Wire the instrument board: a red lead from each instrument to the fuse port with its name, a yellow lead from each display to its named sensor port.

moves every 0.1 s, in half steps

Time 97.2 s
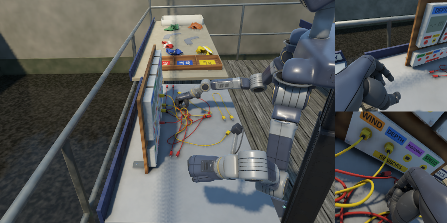C532 R510702573473596497406474521000t521544580i518548625m506544575r490540566l478539560e626653561 L521644388504579562599503489015t515474624i515432626m507457574r490460566l478461559e582662386

hold
R513498510
R524498519
R528500525
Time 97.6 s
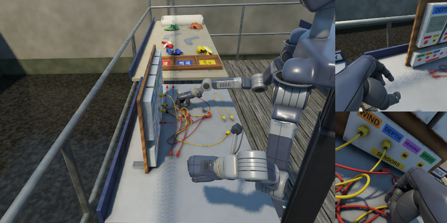C532 R513702576473596497406474521000t521544580i518548625m506544575r490540566l478539560e628653561 L521644388504579562599503489015t515474624i515432626m507457574r490460566l478461559e582662386

R527500524
R527498524
R527498524
R527498524
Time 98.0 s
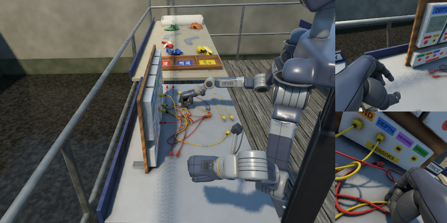C532 R518702581473596497406474521000t521544580i518548625m506544575r490540566l478539560e632654562 L521644388504579562599503489015t515474624i515432626m507457574r490460566l478461559e582662386

R527498524
R527500524
R527500524e518496510
R524498525
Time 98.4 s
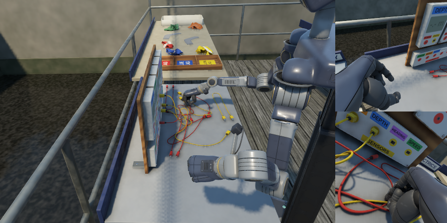C532 R524702587473596497406474521000t521544580i518548625m506544575r490540566l478539560e636654563 L521644388504579562599503489015t515474624i515432626m507457574r490460566l478461559e582662386

R523496527
R525498528
R524500530
R524500530
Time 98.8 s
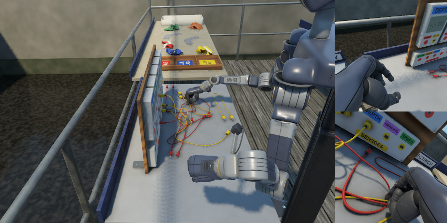C532 R528702593473596497406474520000t521544580i518548625m506544575r490540566l478539560e639653564 L521644388504579561599503489015t515474624i515432626m507457574r490460566l478461559e582662386

R524498530i499500500
R522498529
R522500529
R525500528
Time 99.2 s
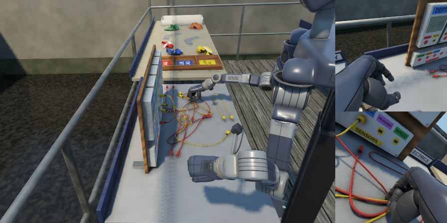C532 R533702599473596497406474520000t521544580i517548625m506544575r490540566l478539560e641653565 L521644388504579562599503489015t515474624i515432626m507457574r490460566l478461559e582662386

R523500527
R516498520
hold
hold
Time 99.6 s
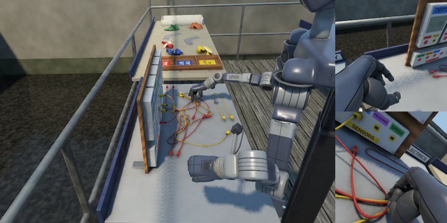C532 R535702602473596497406474521000t521544580i517548625m506544575r490540566l478539560e642653565 L521644388504579562599503489015t515474624i515432626m507457574r490460566l478461559e582662386

hold
R498488495e501492507
R495474491
R494450489
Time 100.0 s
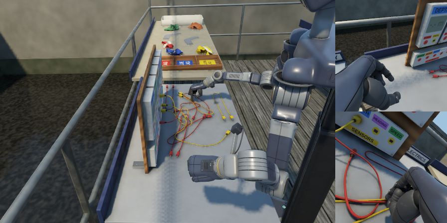C532 R534698601473596497406474521000t521544580i517548625m506544575r490540566l478539560e643651566 L521644388504579561599503489015t515474624i515432626m507457574r490460566l478461559e582662386

R496432489
R498422495
R501426498e505476524
R503454499
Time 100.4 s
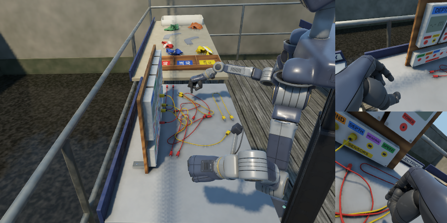C532 R534682600473596497406474521000t521544580i517548625m506544575r490540566l478539560e644648570 L521644388504579562599503489015t515474624i515432626m507457574r490460566l478461559e582662386

R502484501
hold
hold
hold
